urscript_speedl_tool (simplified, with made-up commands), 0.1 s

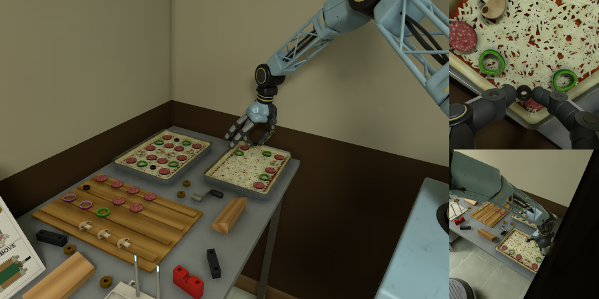R 167 561 1170, -6 99 9, -95 -3 -31, 18, tips 0 -22 176, 30 112 166, 0 19 178, -30 113 166. Camera 1515, 4 46 89, 100 -8 0

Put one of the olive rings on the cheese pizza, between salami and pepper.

speedl(in_tool([0.002, -0.017, 0.009, 0.00, 0.00, 0.00]), a=5)
rq_move(251)
set_thumb([0.000, 0.000, 0.000])
set_index([0.000, 0.000, 0.000])
set_middle([0.000, 0.000, 0.000])
set_ring([0.000, 0.000, 0.000])
